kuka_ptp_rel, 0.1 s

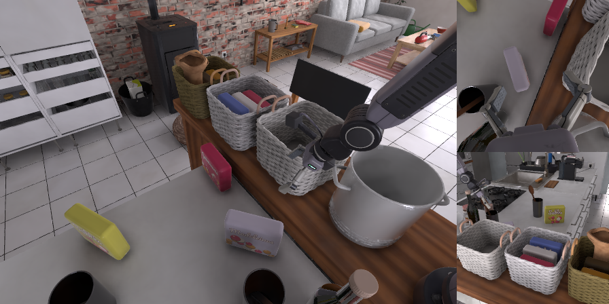R joints 23 31 126 -1 -8 -13, 416 -177 1223, 47 -20 -86, -18 -98 13, 88. Camera 479 195 1624, 14 -71 -69, -98 -18 -1

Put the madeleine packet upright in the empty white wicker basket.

PTP_REL {A1 -0.66, A2 2.73, A3 2.65, A4 -0.58, A5 -8.22, A6 2.03}
GRIP(88.4)
